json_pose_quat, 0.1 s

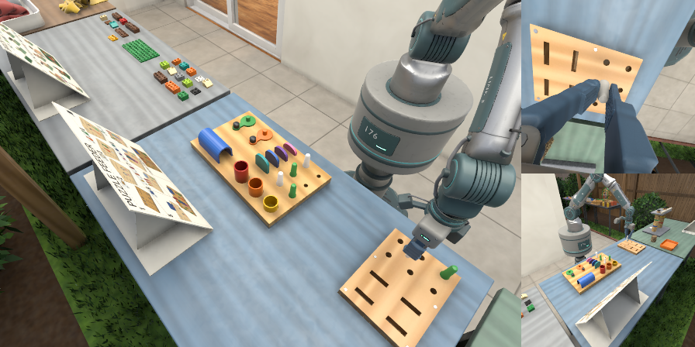R 486 308 114, -5 2 -100, -100 -2 5, 15. Base. Camera 948 294 729, -41 -47 -78, -76 65 1
{"arm": {"position": [0.486, 0.308, 0.114], "rotation": [0.009, 0.713, -0.701, -0.027], "gripper": 0.015}, "base": [0.000, 0.000, 0.000]}

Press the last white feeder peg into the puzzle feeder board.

{"arm": {"position": [0.488, 0.246, 0.118], "rotation": [0.011, 0.711, -0.702, -0.022], "gripper": 0.008}}
